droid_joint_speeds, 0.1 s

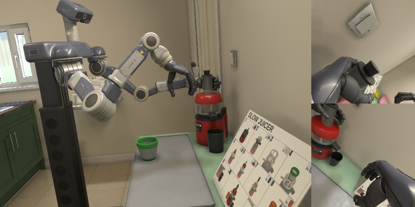R joints 46 70 -45 91 55 -96 10, 561 -268 334, -1 0 -100, 97 22 -1, 54, tips 15 12 124, 21 81 125, 4 82 125, -12 83 122, -28 85 109. L joints 1 56 2 39 86 -64 6, 696 -3 332, -17 -99 0, -99 17 0, 62, tips 15 -8 125, 21 -87 126, 4 -83 125, -12 -84 122, -28 -83 109. Torso joints 592. Base. Camera 558 -1257 502, -11 97 -20, 99 9 -10

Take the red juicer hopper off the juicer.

[0.00, 0.00, 0.00, 0.00, 0.00, 0.00, 0.00, 0.43, 0.000, 0.000, 0.000, 0.000, 0.000, 0.000, 0.000, 0.000, 0.000, 0.000, 0.000, 0.000, 0.000, 0.000, 0.000, -0.04, 0.07, 0.00, -0.13, 0.03, -0.04, -0.07, 0.43, 0.000, -0.012, 0.000, 0.000, 0.009, 0.000, 0.000, 0.016, 0.000, 0.000, 0.016, 0.000, 0.000, 0.000, 0.000, 0.000, 0.000, 0.000, 0.00]
